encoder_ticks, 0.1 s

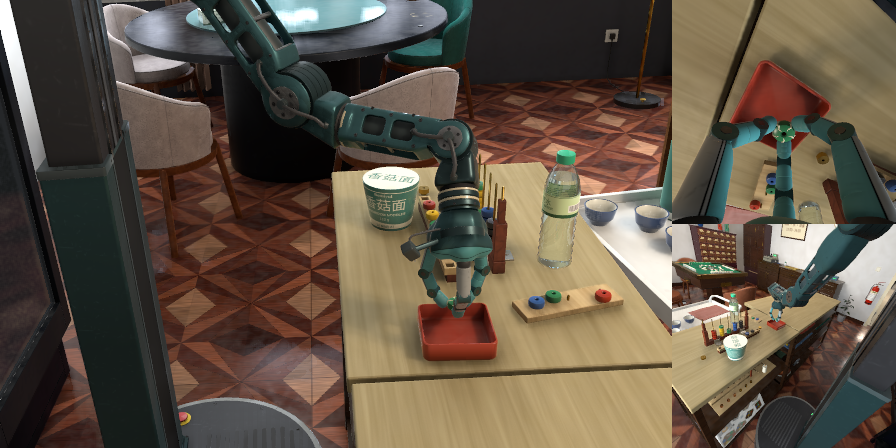R joints 30 29 57 -37 -70 -109, 469 -301 866, 0 0 -100, 5 100 0, 21, tips 0 -19 152, 17 10 152, -17 10 152. Torso joints 794. Base. Camera 222 -1224 1492, 6 89 -46, 100 -9 -4
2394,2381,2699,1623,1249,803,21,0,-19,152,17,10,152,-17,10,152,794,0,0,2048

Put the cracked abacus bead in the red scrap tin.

2393,2386,2669,1617,1268,819,6,0,-14,150,10,6,149,-10,6,150,794,0,0,2048
